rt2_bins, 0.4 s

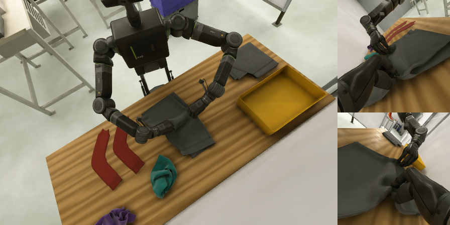R 504 -4 851, -6 22 -97, -25 94 23, 3, tips 15 29 125, 21 46 124, 5 48 126, -13 48 122, -28 48 109. L 459 162 855, 5 -21 -98, -25 94 -22, 0, tips 14 -34 124, 24 -47 125, 4 -48 125, -13 -47 122, -28 -49 109. Base. Camera 839 32 1786, -42 -1 -91, 27 95 -14

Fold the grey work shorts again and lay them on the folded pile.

0 127 128 140 130 127 128 255 128 128 128 128 128 128 128 128 128 128 128 128 128 128 128 128 128 137 124 126 128 255 128 128 128 128 128 128 128 128 128 128 128 128 128 128 128 128 128 128
